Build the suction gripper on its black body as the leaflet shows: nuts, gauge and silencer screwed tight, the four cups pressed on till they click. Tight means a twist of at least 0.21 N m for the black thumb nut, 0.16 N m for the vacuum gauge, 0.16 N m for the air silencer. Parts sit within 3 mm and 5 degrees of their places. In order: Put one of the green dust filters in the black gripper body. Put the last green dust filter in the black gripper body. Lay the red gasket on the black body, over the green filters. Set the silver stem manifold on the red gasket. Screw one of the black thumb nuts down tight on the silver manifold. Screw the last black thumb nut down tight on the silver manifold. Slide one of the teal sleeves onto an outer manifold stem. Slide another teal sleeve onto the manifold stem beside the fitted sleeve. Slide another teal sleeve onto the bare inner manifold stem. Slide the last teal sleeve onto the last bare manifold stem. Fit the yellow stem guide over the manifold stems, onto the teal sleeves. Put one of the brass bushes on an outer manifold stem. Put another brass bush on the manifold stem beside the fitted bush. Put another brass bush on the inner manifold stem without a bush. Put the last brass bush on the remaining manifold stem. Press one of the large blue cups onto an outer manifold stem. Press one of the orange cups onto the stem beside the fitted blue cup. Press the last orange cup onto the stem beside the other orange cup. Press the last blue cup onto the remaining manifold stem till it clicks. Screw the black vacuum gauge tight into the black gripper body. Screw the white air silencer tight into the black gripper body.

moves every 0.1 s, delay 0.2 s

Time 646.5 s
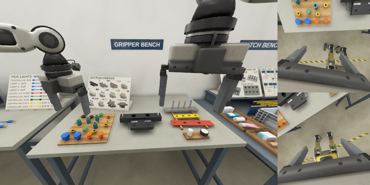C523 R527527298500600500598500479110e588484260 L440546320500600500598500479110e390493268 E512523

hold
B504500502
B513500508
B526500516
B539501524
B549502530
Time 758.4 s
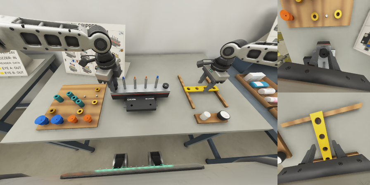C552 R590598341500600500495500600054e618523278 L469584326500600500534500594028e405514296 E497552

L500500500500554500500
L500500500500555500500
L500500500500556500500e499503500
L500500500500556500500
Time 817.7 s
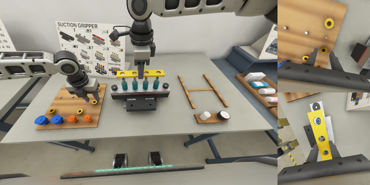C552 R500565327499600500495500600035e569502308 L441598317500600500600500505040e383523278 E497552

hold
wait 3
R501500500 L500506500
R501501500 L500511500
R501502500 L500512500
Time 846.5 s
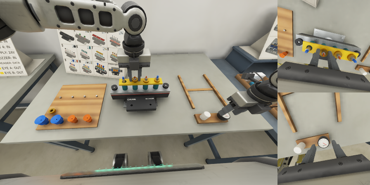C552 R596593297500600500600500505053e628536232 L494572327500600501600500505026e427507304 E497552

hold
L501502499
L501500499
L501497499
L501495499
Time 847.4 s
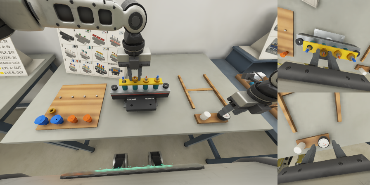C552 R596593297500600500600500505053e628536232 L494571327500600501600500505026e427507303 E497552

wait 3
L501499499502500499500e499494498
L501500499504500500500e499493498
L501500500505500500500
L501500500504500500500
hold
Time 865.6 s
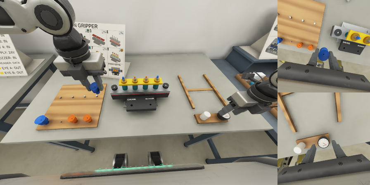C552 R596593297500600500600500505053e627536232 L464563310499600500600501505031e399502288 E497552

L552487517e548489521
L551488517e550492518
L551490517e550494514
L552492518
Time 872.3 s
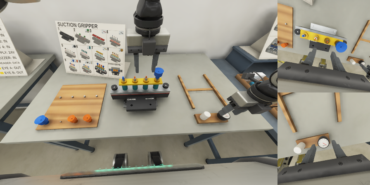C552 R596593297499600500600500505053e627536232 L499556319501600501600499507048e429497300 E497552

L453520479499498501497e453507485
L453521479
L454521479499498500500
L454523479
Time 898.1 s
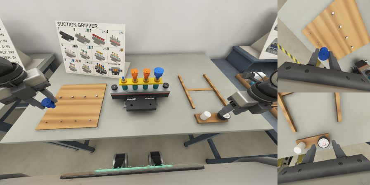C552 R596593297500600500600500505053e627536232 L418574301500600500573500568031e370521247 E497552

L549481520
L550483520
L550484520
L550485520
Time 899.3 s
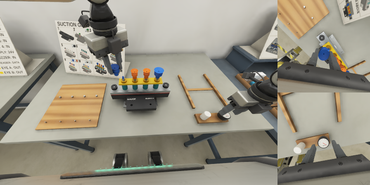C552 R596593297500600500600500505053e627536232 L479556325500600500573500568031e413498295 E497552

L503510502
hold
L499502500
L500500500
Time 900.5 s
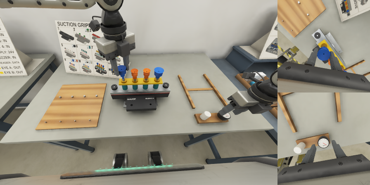C552 R596592297500600500600500505053e627536232 L481560326500600500573500568038e415500297 E497552

R500512500 L501504500
R500510500e501492503 L500505500
Re500495503 L500505500
L500505500
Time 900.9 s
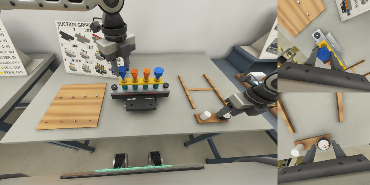C552 R596597297500600500600500505053e628534233 L482561326500600500573500568038e416500298 E497552

R500500500500500500500
hold
hold
R500500500500500500480
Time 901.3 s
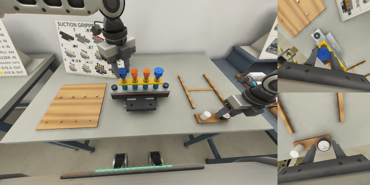C552 R596598297500600500600500505053e628534233 L482563326500600500573500568038e416501298 E497552

hold
hold
hold
hold
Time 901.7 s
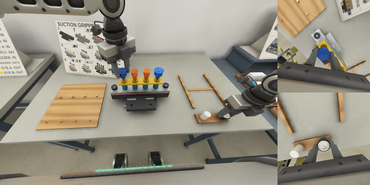C552 R596598297500600500600500505040e628534233 L482562326500600500573500568038e416501298 E497552

hold
R500500500500500500490 L500504500
L500507500
L500508500
L500509500
L500511500
hold
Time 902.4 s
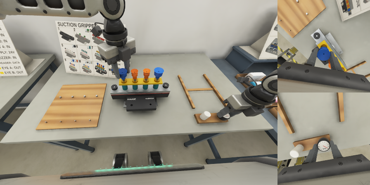C552 R596598297500600500600500505040e628534233 L482563327500600500573500568038e416502298 E497552

L500511500
hold
L500508500
L500504500
L500501500
L500498500
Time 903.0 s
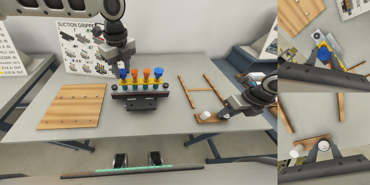C552 R596598297500600500600500505040e628534233 L482564327500600500573500568038e416502298 E497552

hold
L500497500
Le501495498
hold
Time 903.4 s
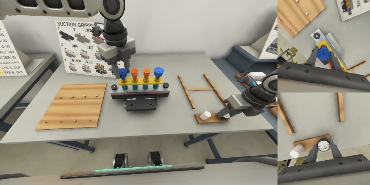C552 R596598297500600500600500505040e628534233 L482563326500600500573500568038e415502298 E497552

hold
L500500500
hold
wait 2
R500489500 L500500500500500500513
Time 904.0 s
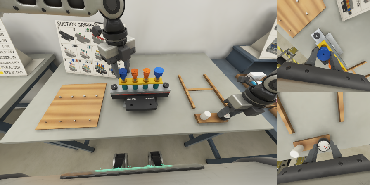C552 R596597297500600500600500505040e628534233 L482563326500600500573500568038e416500298 E497552

R499478500 L500498500
R494473501 L500489500
R487473502 L499479499
R475473503 L497476499
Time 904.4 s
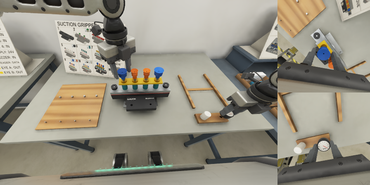C552 R595590297500600500600500505040e628534233 L482561326500600500573500568051e416500297 E497552

R464475503 L495479498
R455479504 L487483494
R450483505 L479486489
R447487505 L468490483
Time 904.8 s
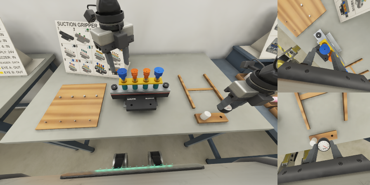C552 R580579299500600500600500505040e628528245 L479552325500600500573500568051e413496295 E497552

R446491506e484467555 L459494479e462499475
R445494506 L454498477e459503470
R445495506 L453501476e460508468
R445497506 L454504476
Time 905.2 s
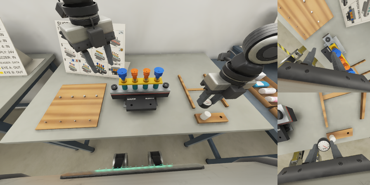C552 R557575301501600500600499505040e621515269 L463549317501600500573499568051e398496284 E497552

R445498506 L454506476
R445500506 L454508477
R445502506e449485541 L456509478
R445503506e447487535 L461509480
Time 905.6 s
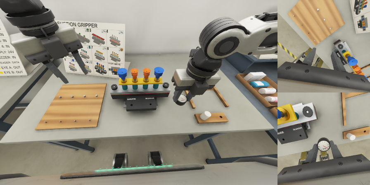C552 R534574303501600500600499505040e603505291 L443551306501600500573499568051e381504268 E497552

R445505506 L467509483
R445507507 L477508488
R447508507 L486507493
R451510506 L494504497
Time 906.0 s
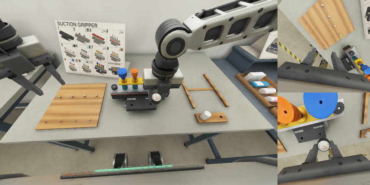C552 R510576305501600500600499505040e579502305 L428555299501600500573499568051e373512254 E497552

R458511506 L498501499
R470512505e470506507 L500500500
R482513504e481505504
R492513502
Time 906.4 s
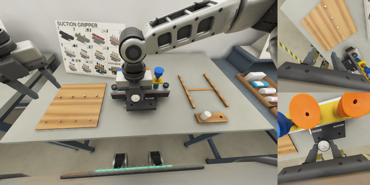C552 R493580307500600500600500505040e564505310 L427556298500600500573500568051e372513252 E497552

R498511501
R500506501
hold
R500501500
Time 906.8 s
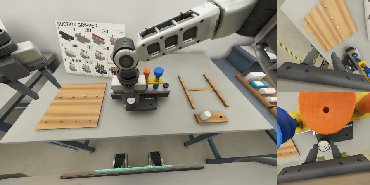C552 R490585308500600500600500505040e559507311 L427556298500600500573500568051e372513252 E497552

hold
R500500500
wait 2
R500500500
R500502501
R500505501
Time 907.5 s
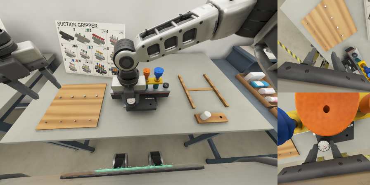C552 R490585308500600500600500505040e559508311 L427556298500600500573500568051e372513252 E497552

R500507500
R500505500
R500502500
hold
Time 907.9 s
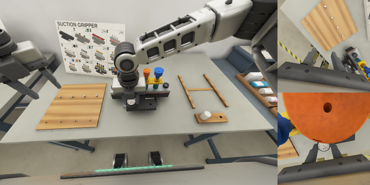C552 R490588308500600500600500505040e558509312 L427556298500600500573500568051e372513252 E497552

hold
R500501500500521500500
R500501500500543500500e498496499
R500501500500551500500
R500501500500548500500e496493498
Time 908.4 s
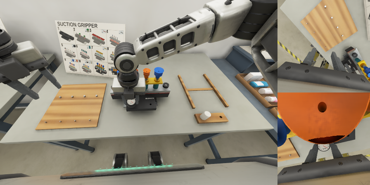C552 R490588308500600500599500485040e558508312 L427556298500600500573500568051e372513252 E497552

R500501500500530500500
hold
hold
hold
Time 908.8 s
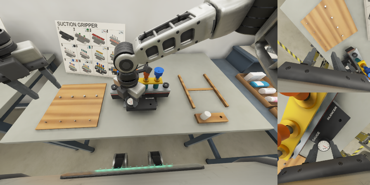C552 R490587308500600500576500435040e557506311 L427556298500600500573500568051e372513253 E497552

R500501500500500500510
hold
hold
hold
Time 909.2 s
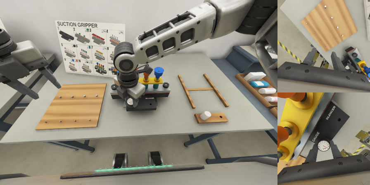C552 R490588308500600500575500434050e557506311 L427556298500600500573500568051e372513252 E497552

R500500500500490500500
R500500500500473500500
R500499500501458500500e502504501
R500499500501449500500
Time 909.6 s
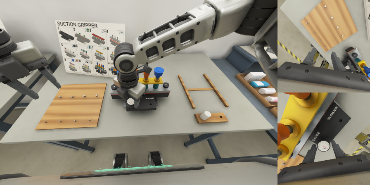C552 R490588308500600500586500449050e557507311 L427556298500600500573500568051e372513252 E497552

R500499500501445499500e502504501
R501500501501444499500
R500499501501444499500
R500500500500445499500e502504501
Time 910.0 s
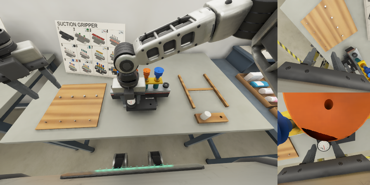C552 R490587308500600502596500526050e558509312 L427556298500600500573500568051e372513252 E497552

R500500500500445499500
R500500500500444499500
R500500500500444499500e501504501
R500500500501444499500
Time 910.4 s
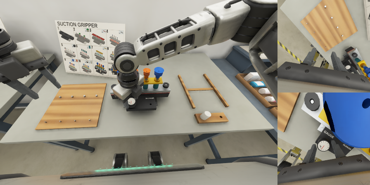C552 R490587308500600502546499589050e559512312 L427556298500600500573500568051e372513252 E497552

R500500500501444499500
R500501500500445498500e499502500
R500500500500445499500
R500500500500444499500
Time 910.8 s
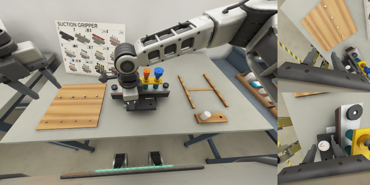C552 R490587308500600502474498597050e560513313 L427556298500600500573500568051e372513252 E497552

R500500500500444499500e501504501
R500500500500444499500
R500500500501444499500
R500500500501445499500e500501500
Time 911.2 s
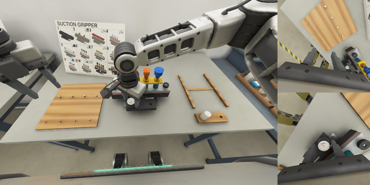C552 R490587308500600502407499537050e560515313 L427556298500600500573500568051e372513253 E497552

R500500500500445499500
R500500500500444499500
R500500501500447499500e499501500
R500500500500452499500
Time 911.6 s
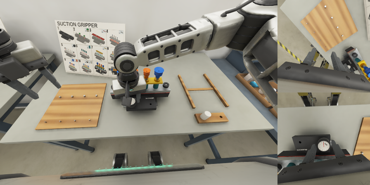C552 R490587308500600502410501456050e560516313 L427556298500600500573500568051e372513252 E497552

R500500500500465499500
R500500500500483500500
R500500500
hold
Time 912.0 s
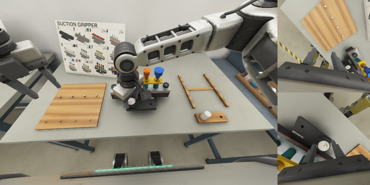C552 R490587308500600502443501418050e560516313 L427556298500600500573500568051e372513252 E497552

R500500500500501500483
hold
hold
hold
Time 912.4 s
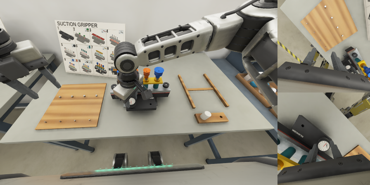C552 R490587308500600502443501418040e560516313 L427556298500600500573500568051e372513253 E497552

R500500500500510500500
R500500500500527500490
R500500500500542501500e500497500
R500500500500551501500
R500500500500554501500e498495499
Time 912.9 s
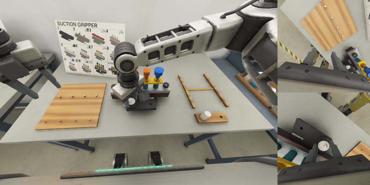C552 R490587308500600502424501436040e560516313 L427556298500600500573500568051e372513252 E497552

R500500500500555502500
R500500500500556502500
R500500500500556502500
R500500500500556502500e501497500
